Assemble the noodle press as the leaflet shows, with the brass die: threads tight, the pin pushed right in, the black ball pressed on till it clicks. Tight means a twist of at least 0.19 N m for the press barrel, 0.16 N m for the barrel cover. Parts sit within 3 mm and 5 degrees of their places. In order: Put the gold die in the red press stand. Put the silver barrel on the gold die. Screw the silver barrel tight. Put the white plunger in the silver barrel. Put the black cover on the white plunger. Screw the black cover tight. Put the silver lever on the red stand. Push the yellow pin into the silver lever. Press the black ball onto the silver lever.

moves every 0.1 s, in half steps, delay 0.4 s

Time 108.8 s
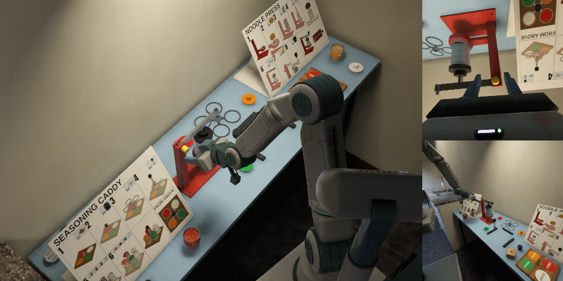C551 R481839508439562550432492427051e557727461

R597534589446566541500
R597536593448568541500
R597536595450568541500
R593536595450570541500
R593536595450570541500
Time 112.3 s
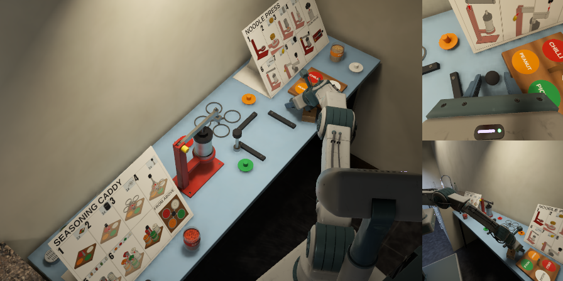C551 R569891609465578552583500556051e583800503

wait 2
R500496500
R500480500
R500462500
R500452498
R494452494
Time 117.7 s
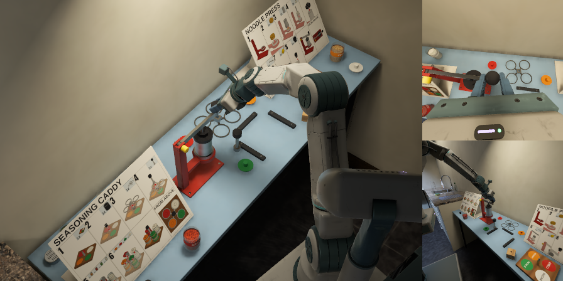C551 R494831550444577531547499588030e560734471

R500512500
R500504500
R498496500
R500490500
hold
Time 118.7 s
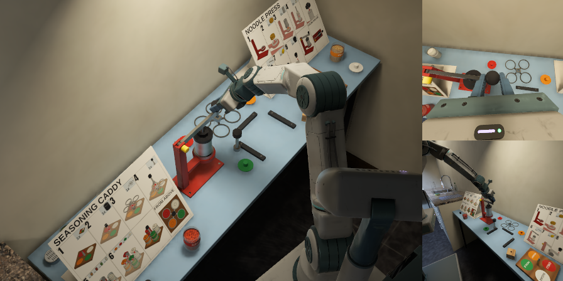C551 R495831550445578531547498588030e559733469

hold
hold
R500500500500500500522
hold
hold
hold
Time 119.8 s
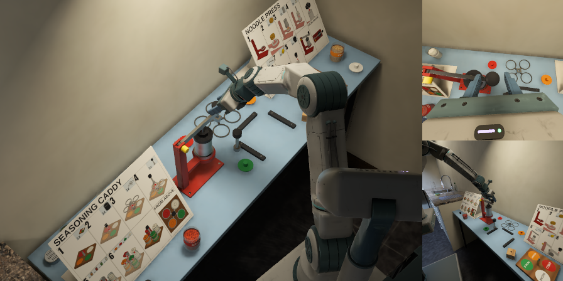C551 R495831550445578530547499588052e560733470

R564440465
R562452465
R548468472
R527484485
R512494495
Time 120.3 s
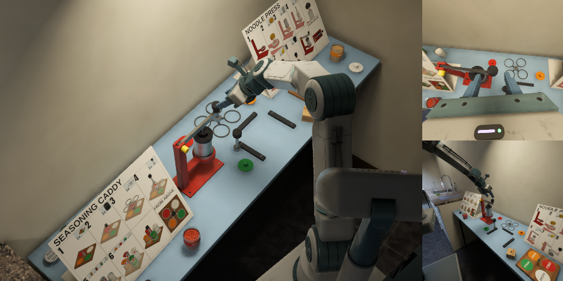C551 R505817545445578530547499588052e564724458

hold
hold
hold
hold
hold
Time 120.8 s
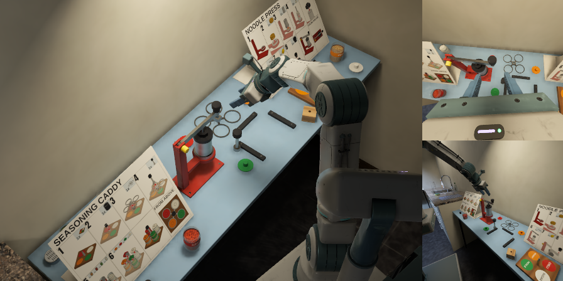C551 R512813541445578530547499588052e566721452

hold
hold
hold
hold
hold
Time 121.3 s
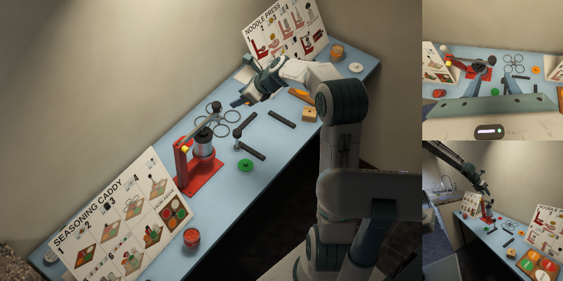C551 R512813541445578530547499588052e566721452

hold
hold
hold
hold
hold
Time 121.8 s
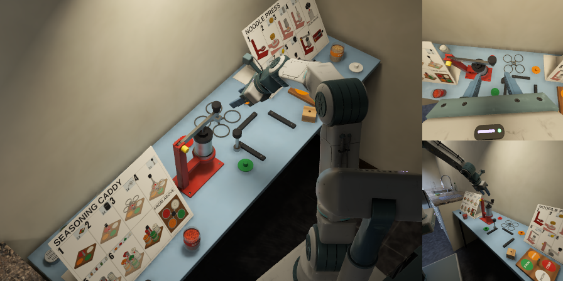C551 R512813541445578530547499588052e566721452

done
